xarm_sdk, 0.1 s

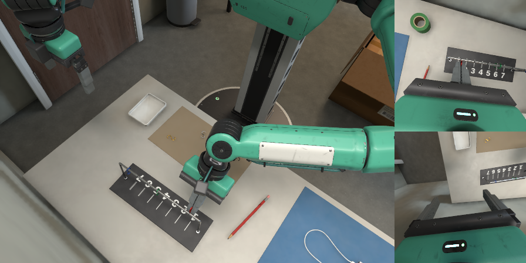R 649 -244 306, 0 0 -100, 0 100 0, 110. L 681 120 107, 49 -1 -87, -2 -100 0, 1. Camera 873 218 798, -46 -26 -85, -56 83 5
right.set_servo_cartesian([649.4, -243.6, 305.7, 180.0, -0.1, 180.0])
right.set_gripper_position(850)
left.set_servo_cartesian([681.0, 120.1, 106.8, -179.8, -29.1, -1.3])
left.set_gripper_position(10)

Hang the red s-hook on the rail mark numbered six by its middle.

right.set_servo_cartesian([649.5, -243.4, 305.7, 180.0, -0.1, 180.0])
left.set_servo_cartesian([666.5, 107.4, 110.9, -179.8, -29.1, -1.3])
left.set_gripper_position(0)
